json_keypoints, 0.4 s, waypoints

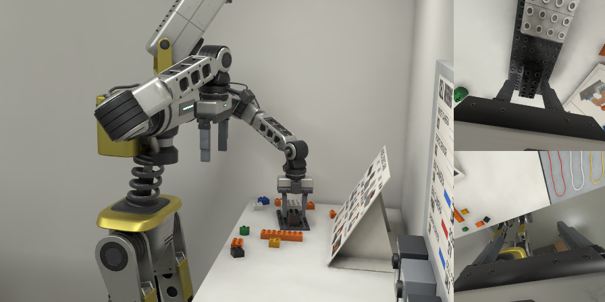R 270 -240 370, 0 0 -100, 0 -100 0, 110. L 334 377 43, 0 0 -100, 95 30 0, 50. Base. Camera 741 -1620 687, -30 93 -21, 95 31 1
{"right": {"points": [270.1, -239.6, 490.0, 270.1, -174.5, 370.0, 270.1, -304.5, 370.0]}, "left": {"points": [334.0, 376.7, 163.1, 367.2, 387.6, 43.1, 300.9, 366.8, 43.0]}, "base": [0.0, 0.0, 0.000]}

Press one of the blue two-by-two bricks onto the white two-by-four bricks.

{"right": {"points": [270.0, -239.6, 489.6, 270.1, -174.6, 369.6, 270.0, -304.6, 369.6]}, "left": {"points": [337.2, 379.6, 182.3, 370.5, 390.3, 62.3, 304.5, 368.3, 62.3]}, "base": [0.1, 0.0, 0.000]}
